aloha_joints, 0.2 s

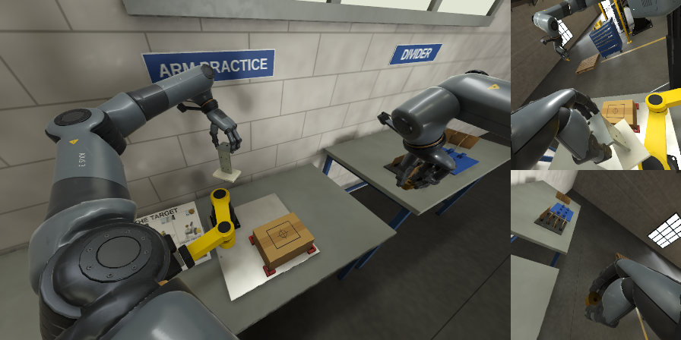R joints 101 43 -80 71 -111 100 -83, 646 -102 537, 0 0 -100, 60 -80 0, 22, tips 17 25 124, 25 64 125, 6 63 125, -14 43 57. L joints 65 92 -56 74 135 -93 -78, 522 468 516, -2 0 -100, -15 99 0, 58, tips 18 -9 124, 27 -83 125, 6 -83 125, -14 -43 56. Torso joints 827. Base. Head 35 39. Camera 121 49 853, 64 45 -62, 57 -82 0
[1.126, 1.609, -0.973, 1.292, 2.360, -1.616, -1.369, 0.60, 0.018, -0.009, 0.124, 0.027, -0.083, 0.125, 0.006, -0.083, 0.125, -0.014, -0.043, 0.056, 1.755, 0.758, -1.398, 1.235, -1.931, 1.750, -1.455, 0.23, 0.017, 0.025, 0.124, 0.025, 0.064, 0.125, 0.006, 0.063, 0.125, -0.014, 0.043, 0.057, 0.827, 0.000, 0.000, 0.000, 0.607, 0.673]

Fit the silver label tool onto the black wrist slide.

[1.123, 1.621, -0.972, 1.299, 2.367, -1.618, -1.372, 0.45, 0.021, -0.041, 0.119, 0.026, -0.067, 0.123, 0.006, -0.067, 0.122, -0.013, -0.043, 0.056, 1.759, 0.763, -1.396, 1.250, -1.928, 1.758, -1.445, 0.07, 0.018, 0.036, 0.122, 0.024, 0.056, 0.123, 0.006, 0.060, 0.123, -0.014, 0.043, 0.057, 0.827, 0.000, 0.000, 0.026, 0.606, 0.673]
